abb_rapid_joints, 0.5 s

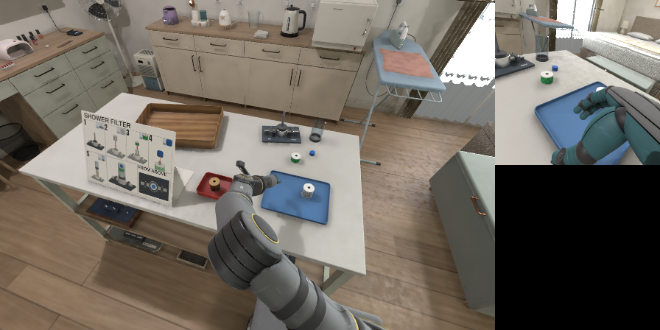R joints -77 56 -43 96 -28 29 152, 524 256 896, 51 26 -82, 44 -90 0, 57, tips 12 4 105, 18 74 105, 3 74 105. Torso joints 584. Base. Head 16 48. Camera 15 182 1555, 64 18 -74, 27 -96 0
MoveAbsJ [-76.7,55.8,-42.8,95.6,-28.2,29.1,152.1], vmax, fine, tool0;
g_MoveTo 57.2;
Set_thumb [12.2,4.4,104.6];
Set_index [17.6,74.2,105.4];
Set_middle [3.3,74.3,105.2];
Set_torso [584.3];
Set_base [0.0,0.0,0.0];
Set_head [16.0,48.0];

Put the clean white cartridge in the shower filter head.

MoveAbsJ [-65.2,58.3,-44.4,95.9,-21.3,34.1,153.7], vmax, fine, tool0;
Set_thumb [12.2,4.1,104.6];
Set_index [17.6,74.4,105.4];
Set_middle [3.3,74.5,105.2];
Set_base [0.1,0.2,0.0];
